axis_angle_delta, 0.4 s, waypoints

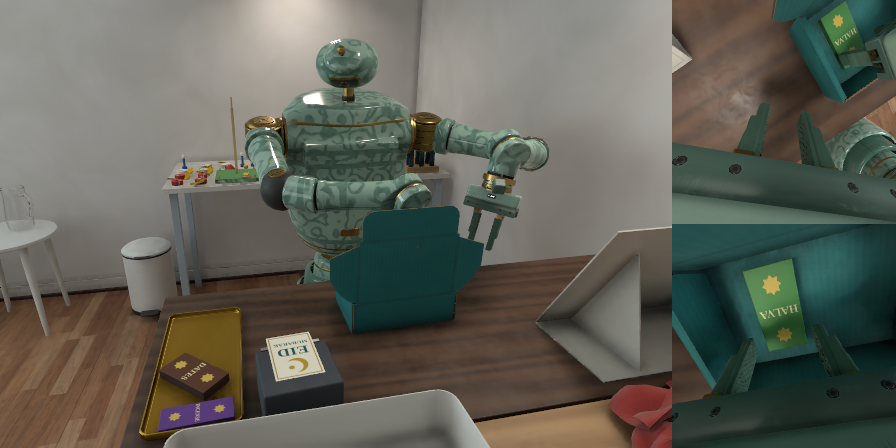R 549 32 51, 1 0 -100, 3 -100 0, 62. L 553 205 141, 10 -26 -96, -71 -69 11, 32. Base. Camera 1383 -303 518, -92 19 -34, 21 98 0

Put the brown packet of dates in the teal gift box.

right position: 0.3 -4.9 5.4; rotation: -0.52 -0.69 0.51 0.2; gripper: 6.5
left position: 0.0 0.0 0.0
base: 0.0 0.0 0.0
